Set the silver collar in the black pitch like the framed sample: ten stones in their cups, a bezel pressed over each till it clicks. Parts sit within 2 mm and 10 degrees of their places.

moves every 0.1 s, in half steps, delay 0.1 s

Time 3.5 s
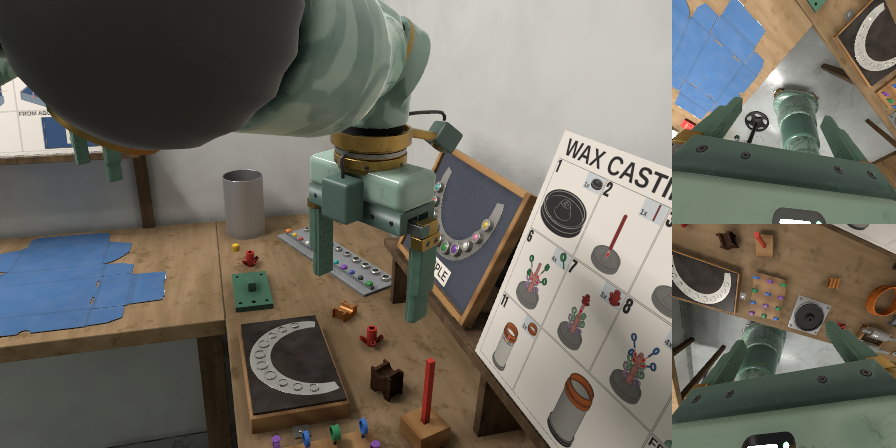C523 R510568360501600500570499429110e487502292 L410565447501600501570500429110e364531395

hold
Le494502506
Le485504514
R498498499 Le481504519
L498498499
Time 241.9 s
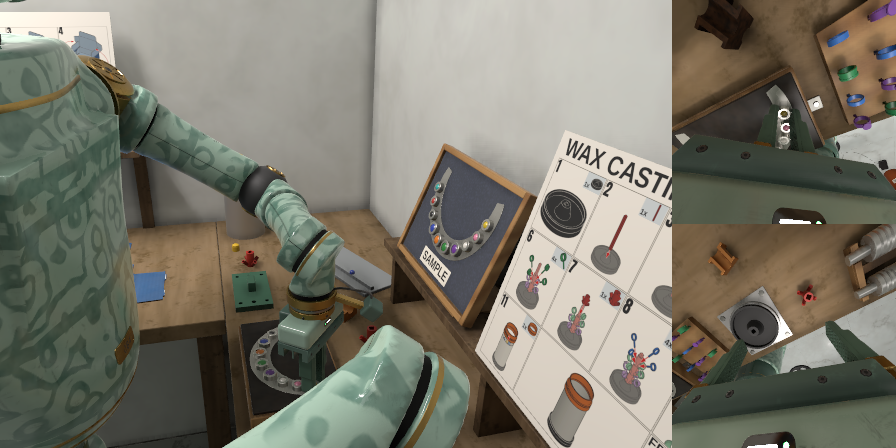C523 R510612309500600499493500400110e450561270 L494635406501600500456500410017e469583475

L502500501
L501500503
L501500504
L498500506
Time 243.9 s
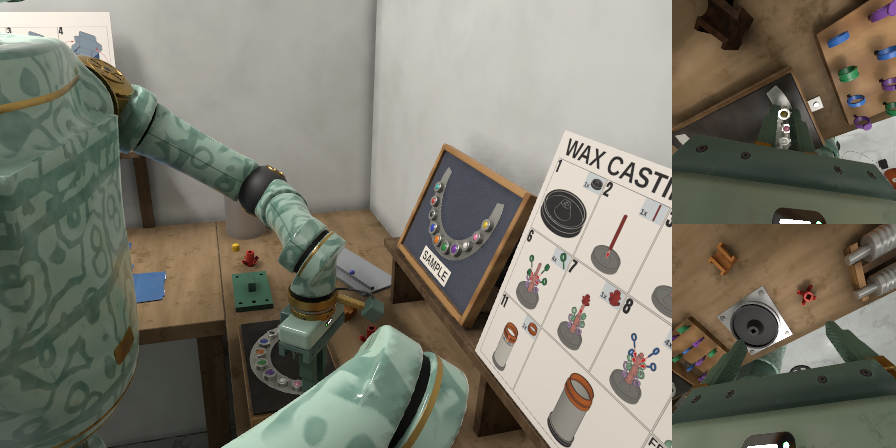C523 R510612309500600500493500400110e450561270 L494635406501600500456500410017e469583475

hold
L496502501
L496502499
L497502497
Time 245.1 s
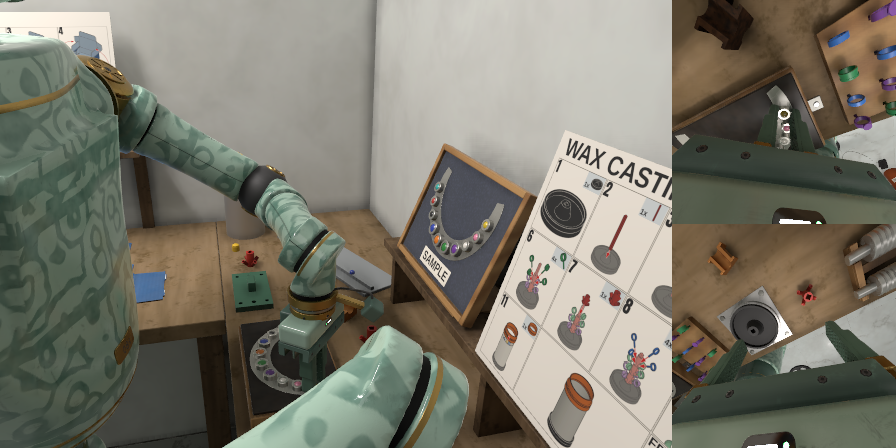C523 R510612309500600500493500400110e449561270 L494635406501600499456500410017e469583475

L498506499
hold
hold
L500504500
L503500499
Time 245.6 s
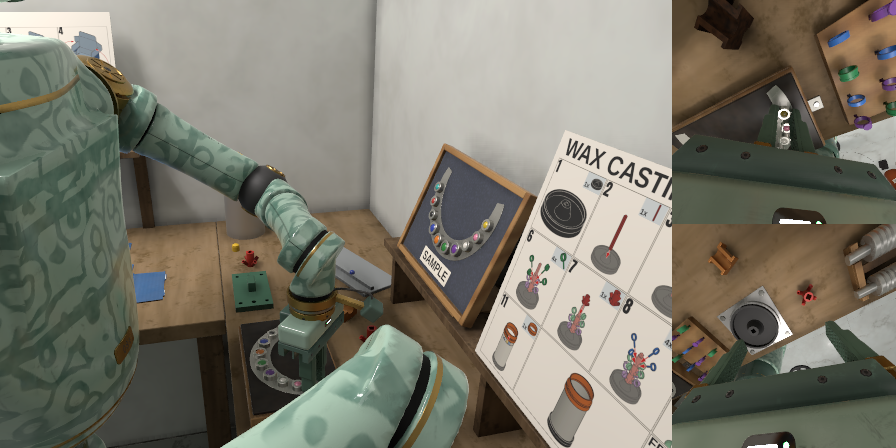C523 R510612309500600499493500400110e450561270 L494635406501600500456500410017e469583475

hold
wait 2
L497500501
L495500503
L495500503
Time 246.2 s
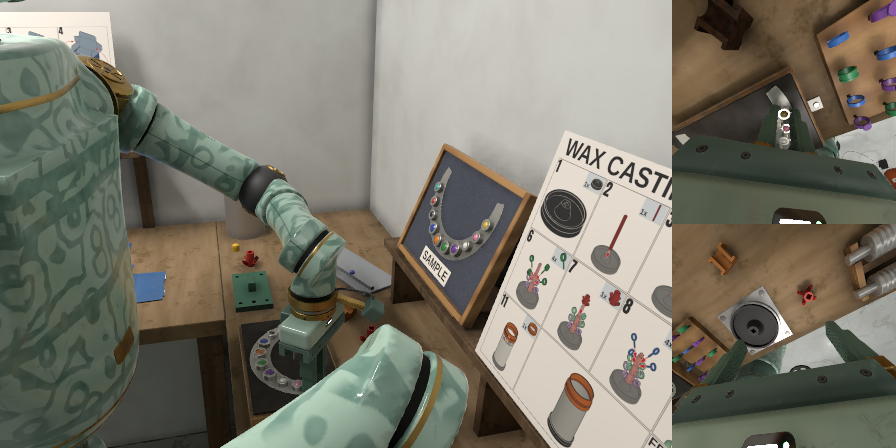C523 R510612309500600500493500400110e450561270 L494635406501600500456500410017e469583475

L495500503
hold
hold
L497500501
hold
L500500500
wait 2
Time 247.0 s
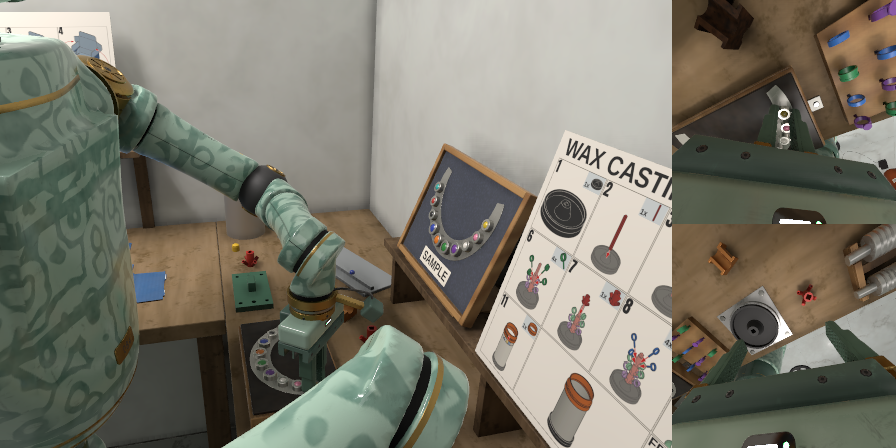C523 R510612309500600499493500400110e450561270 L494635406501600500456500410017e469583475

L497500501500500500510
L497500501500500500505
hold
L500498500
L500496500
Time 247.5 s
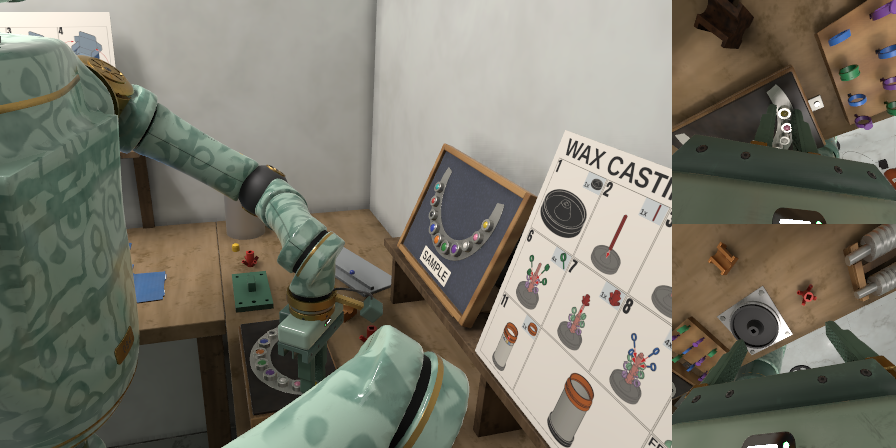C523 R510612309500600500493500400110e450561270 L494635406501600500456500410022e469583475

L500490500
L500486500
L500490500
hold
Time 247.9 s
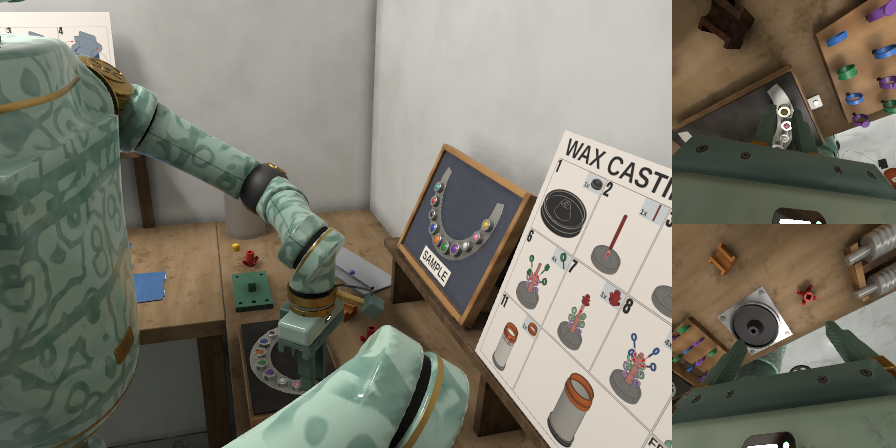C523 R510612309500600500493500400110e450561270 L494633406501600500456500410022e470582475

hold
L498500499500500500490
hold
hold
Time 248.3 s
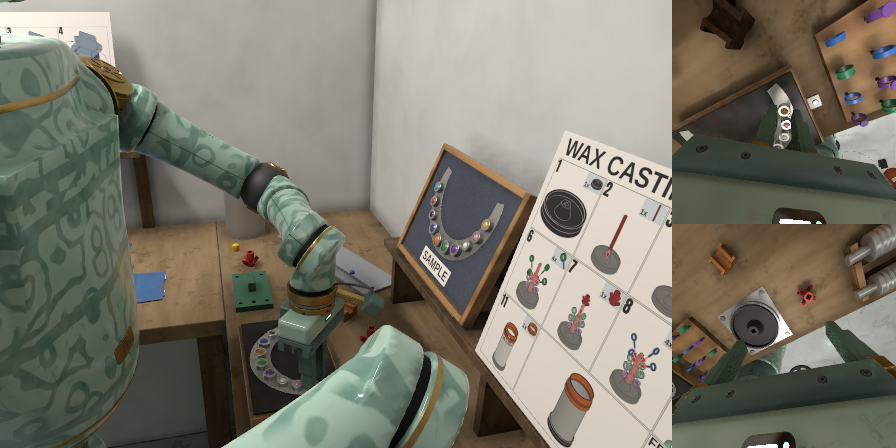C523 R510612309500600500493500400110e450561270 L494633406501600500456500410012e470582475

hold
hold
L499506502
L499512502
L500514500
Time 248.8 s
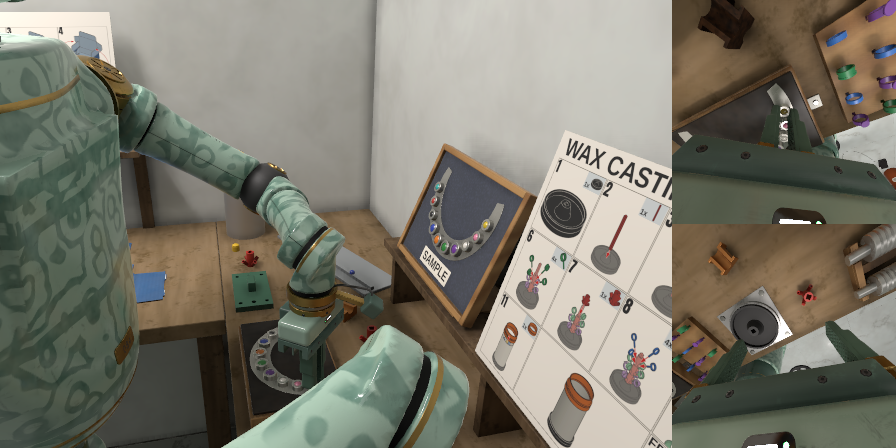C523 R510612309500600500493500400110e450561270 L494634406501600500456500410012e470582475

L500516500
hold
hold
L500504500
L500496500
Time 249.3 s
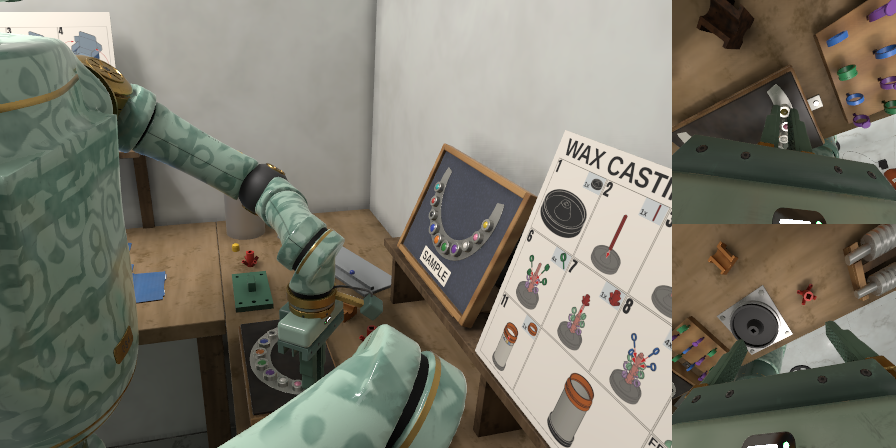C523 R510612309500600499493500400110e450561270 L494634406501600500456500410012e469582475

L500494500
L497496501500500500510
L497498501
hold
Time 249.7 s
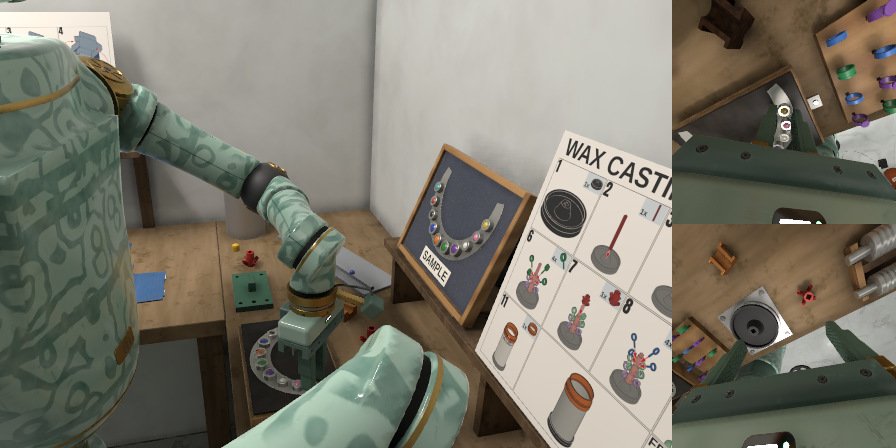C523 R510612309500600500493500400110e450561270 L494633406501600500456500410022e470582475

hold
L500500500
L500506500e492510498
L498512499
L498508499
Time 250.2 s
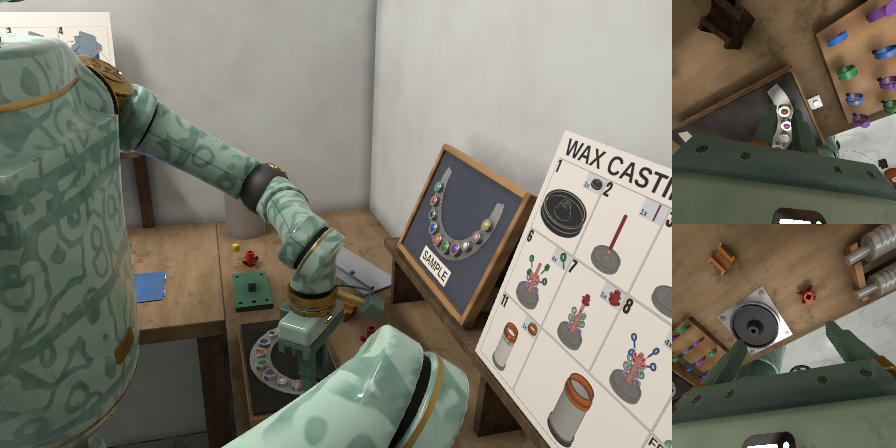C523 R510612309500600499493500400110e449561270 L494634406500600500456500410022e469583475

hold
hold
L499500502500500500478
hold
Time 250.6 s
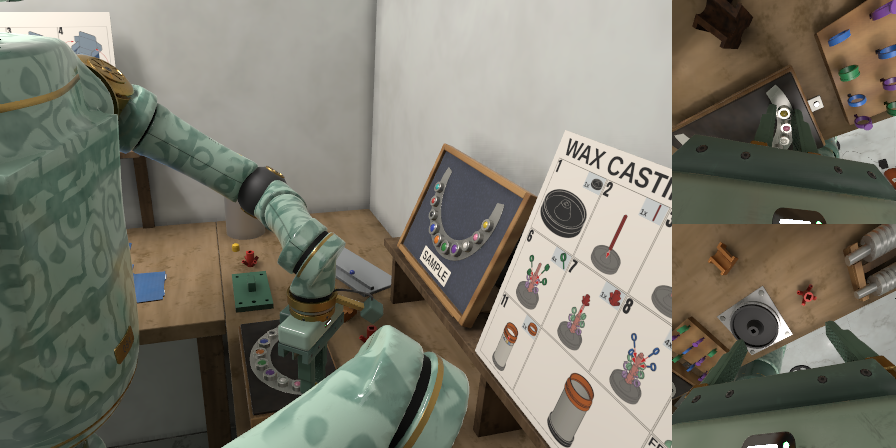C523 R510612309500600500493500400110e449561270 L494635406500600500456500410022e469584474

L500500500
hold
L500498500
L500496500
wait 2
L500496500498500499510
L500496500500500500505
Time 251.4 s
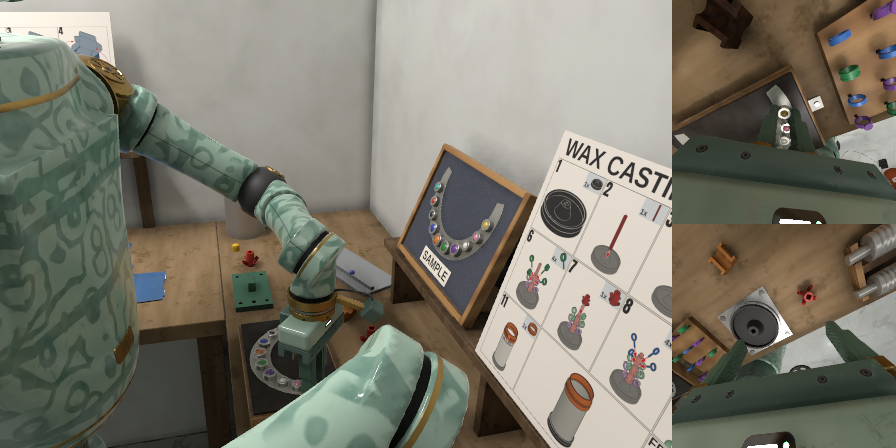C523 R510612309500600500493500400110e450561270 L494635406500600500456500410017e469584474

hold
hold
L498494499
L497486501
